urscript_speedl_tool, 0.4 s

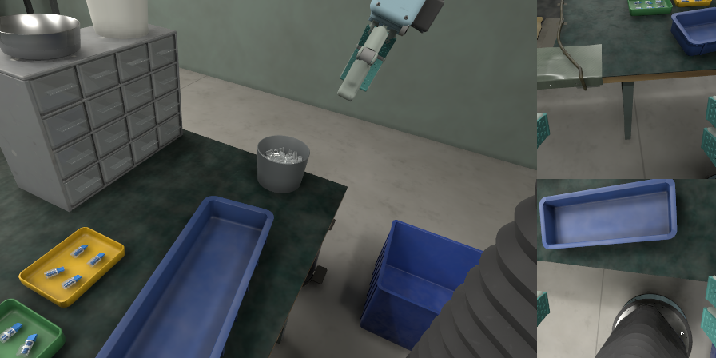R 127 171 438, -30 95 -12, 32 22 92, 120. L 128 310 -157, -68 61 40, 50 0 86, 120. Camera 1291, 6 60 80, 99 -10 0

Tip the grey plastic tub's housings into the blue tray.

speedl(in_tool([-0.022, 0.018, 0.078, 0.00, 0.00, 0.00]), a=5) # right
rq_move(0) # right
speedl(in_tool([-0.064, 0.001, 0.050, 0.00, 0.00, 0.00]), a=5) # left
rq_move(0) # left
